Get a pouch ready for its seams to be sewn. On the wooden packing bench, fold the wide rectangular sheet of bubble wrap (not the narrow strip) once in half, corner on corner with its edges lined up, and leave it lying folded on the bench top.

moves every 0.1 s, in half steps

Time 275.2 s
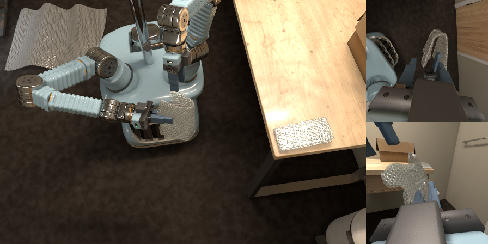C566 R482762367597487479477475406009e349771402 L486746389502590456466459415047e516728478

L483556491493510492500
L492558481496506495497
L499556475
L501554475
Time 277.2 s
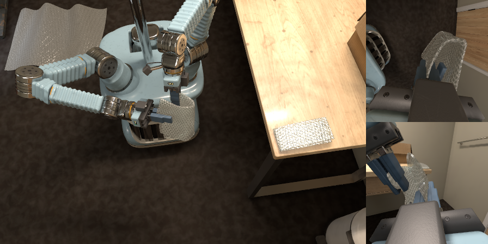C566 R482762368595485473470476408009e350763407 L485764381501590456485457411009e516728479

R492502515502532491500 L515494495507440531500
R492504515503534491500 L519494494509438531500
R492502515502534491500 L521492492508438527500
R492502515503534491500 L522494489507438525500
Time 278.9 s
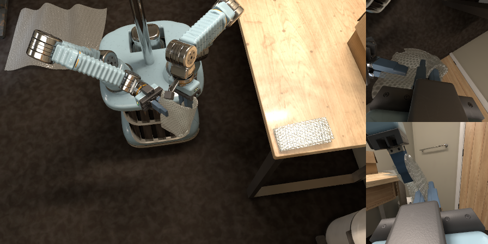C566 R479764374568475431427486433009e371737426 L494762376504595470577477440009e530734458

R501494496499488502500 L482500510495540491500
R502492493497480505500 L477502515496554487500
R503494491498474507500 L475502516499554482500
R504494486497468509500 L477502515501552481500
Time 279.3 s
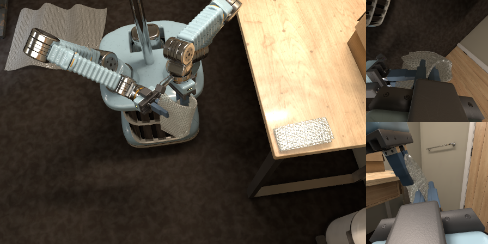C566 R479764373577477440436484425009e368738428 L490763378502594467553471420009e528732462

R506492486497466509500e452536471 L479502513501548481521
R507492488497468509500e447548455 L486504515499544482500
R505492490498470509500e448558445 L489504518499542484538
R506492492498472507500e453564439 L492502521501540483500
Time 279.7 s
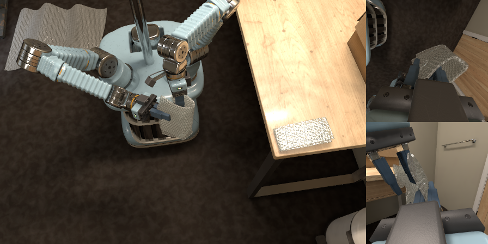C566 R481763370589481458455479413009e358746421 L487764380504594465521465409041e526731465

R506494492498472507500e458574435 L494500521502536485511
R508494493498474507500e463580432 L497482520500526487500
R507494494498480507500e470582434 L496456522500516492500
R505494494497484505500e479574444 L495434525501512496500
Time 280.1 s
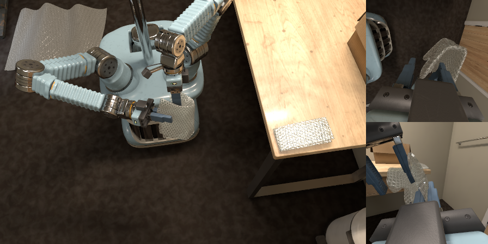C566 R482762368595485474471476407009e351760409 L486760384505593465500465406052e523730470

R503496497499488502500 L495424526501510496503
R502496499 L501416525502516493500
L506418521502522491505
L517434514496530495500
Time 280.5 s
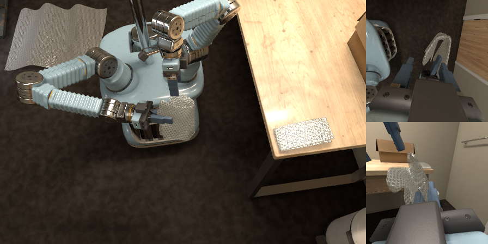C566 R482762367597486479476475406009e349767404 L486745388505594465488466407060e527732461

L519456507490530501500
L513476502490520503500
hold
hold
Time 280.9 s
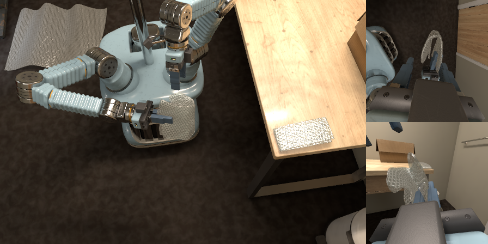C566 R482762368597486479476475406009e349767404 L488739389499592460475461411060e524730468

hold
hold
hold
L511496507501506496500e465488536
L519492513499512490504e432482564
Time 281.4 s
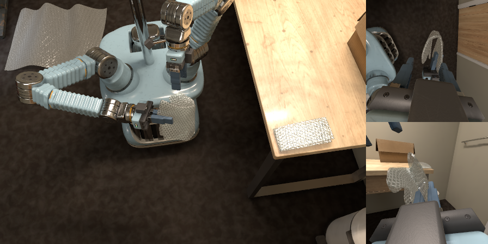C566 R483762367597486479476476406009e349767404 L489740389499592460474462411060e522730470

L527486521497518484500e433486564
R501498502 L532484524496522480500
R509496502504498501500 L540486523498524478500
R518496505513496500500 L540486523499524477504
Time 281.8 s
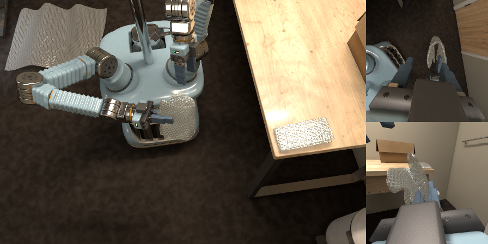C566 R483762367597487480477477405009e350768403 L496737393506591458455465418068e513728481

R529494506521494500500 L544488520500526479500
R536494508527494498500 L545490518500528479500
R540492509529494498500 L544492516502528479500
R540494509530494497500 L544492514502526479503
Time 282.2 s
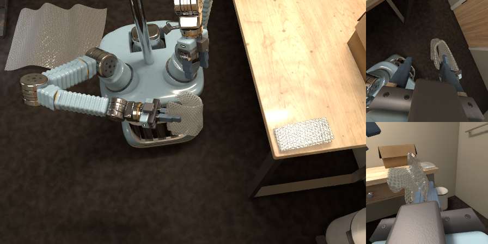C566 R490761369598489481481495402009e355766401 L504735396510590457436473428071e512728485

R540494509531494499500 L546492513504526478500
R540494507531494499500 L545492512504528478500
R538492507529494498500 L545494510504528478500
R538492507529494498500 L545494510504528480500
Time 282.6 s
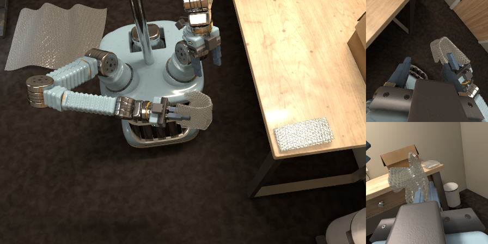C566 R498760370598491484485515402009e362764398 L513735398515589457420485441071e512729488

R538492509530494497500 L545494510504528480500
R536494510529496500500 L543494510504528480503
R523496508518498499500 L527496507502518487500
hold
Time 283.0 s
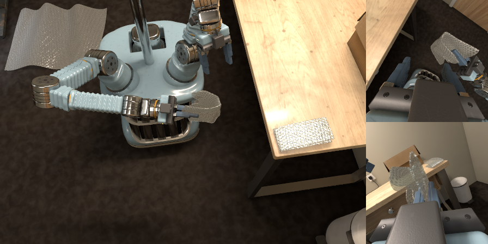C566 R504760371599493485487530406009e368762396 L520734399518588456411495454074e513729489

R498496501502500499500 L501496502
hold
hold
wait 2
R514496504512496498500 L516496504502510491500
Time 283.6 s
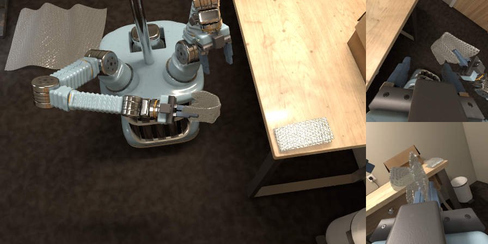C566 R504760371599493485487531406009e368762396 L520734399518588456411495454074e513729489

R528496508523494499500 L533496507504522484500
R539494511529494500500 L546496507506530479500
R537492512529496500500 L544496508506530479503
R534494511531496499500 L544494508506528479500
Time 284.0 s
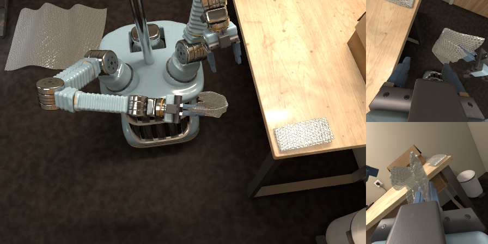C566 R510759373599495487491547412009e373762394 L528734400521587456405508470077e514729490

R533494513531494499500 L544494508506528479500
R531494514530494502500 L546494507508528479500
R532494516530494502500 L546496507508528479500
R530494516530496502500 L544496508509528481500
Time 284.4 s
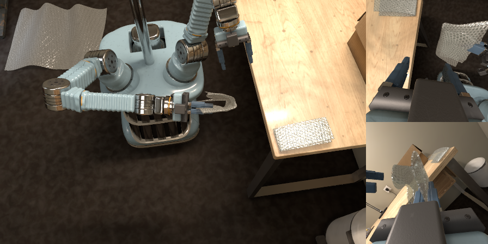C566 R517759375600498490494564423009e379761393 L537733401524586456403522490077e516730491

R529494514532496501500 L544494508508528479503
R528494517530496502500 L544494508508528479500
R526496517530494502500 L543494506509528481500
R527496519530494503500 L544496508511528480500
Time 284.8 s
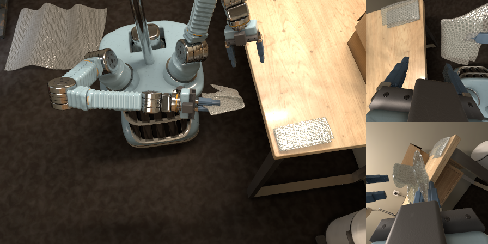C566 R522758377600501493495576436009e385759392 L545733402527586456406534508080e518730491

R526494517530494503500 L543496506510528478500
R525494520528496504500 L542494508508526479500
R525494520528496504500 L542494508509526481503
R530494522530496503500 L544494508511528480500
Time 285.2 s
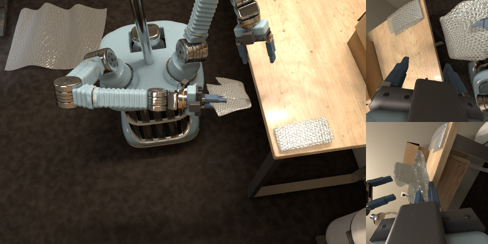C566 R528758381600505497495589455009e390758393 L555732403531584456416546530080e519731491

R534496523531494505500 L545496505513528480500
R537496525529494506500 L543494506512528478500
R541496525529494506500 L543494506511526480500
R547496530529494506500 L542494508511528480500
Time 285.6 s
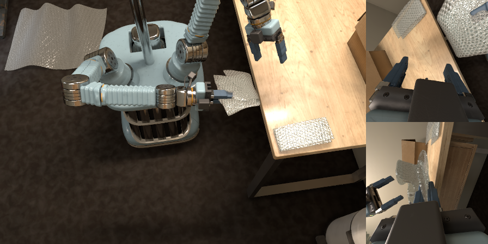C566 R536757386600509503492596473009e398756394 L564732404534583457431554549083e521731489

R555498531528494508500 L543496506513528480500
R564498533524496510500 L542494506513526480503
R571500535520496511500 L543494506513526480500
R574502536516496510500 L544494508513526480500
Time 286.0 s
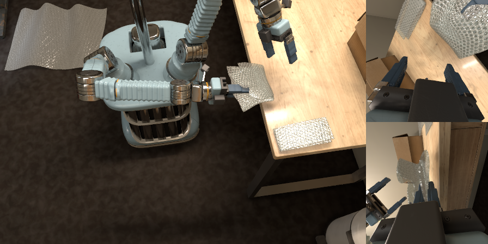C566 R547758391599513508488599488009e412754398 L572732405537583457447556563086e523731488

R575502536511496509500 L542496506513526480500
R577504533507496510500 L542496506513526481500
R576508531505496511500 L543494506515526481500
R575514528503498511500 L544494508515526479500
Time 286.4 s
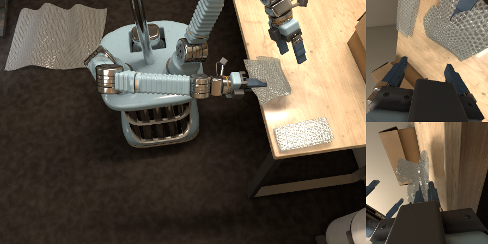C566 R564759398597521513480598495009e429754404 L582731406540581458469555578086e524731485

R572518524502500512500 L542494506515526479500
R560516518500500508500 L533494507512520484500
R543512512500500506500 L522494504509514489500
R520506504 L509496503505508494500
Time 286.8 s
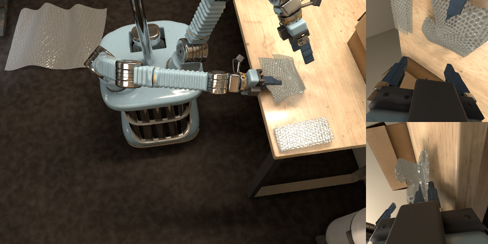C566 R577763402595527513473596496009e443757411 L589731407543580459487550585086e526731483

hold
L498496501
hold
hold
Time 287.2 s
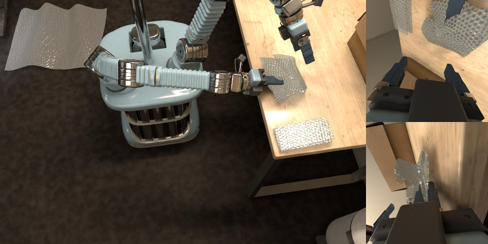C566 R578764402595527513473596496009e444758411 L590731407543580459489550586086e526731483

L499496502
hold
R496496501
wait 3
R498496501 L494506500506502505500
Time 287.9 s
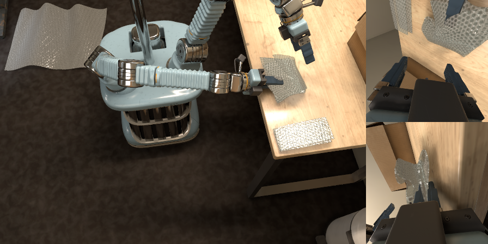C566 R578763402595527513473596496009e444758411 L590731407543580459489550586086e526731483

L487516500513502509500
L483528499523504514500
L481534499528506517500
L479542500532506522500
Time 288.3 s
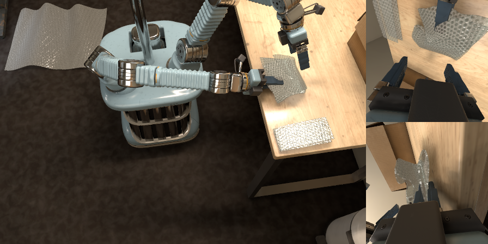C566 R578763402595527513473596496009e444758411 L587736407535588469488537592086e528732477

L479544500532506522500
L481548499530506524500
L485552500528504525500
L488556502525502526500
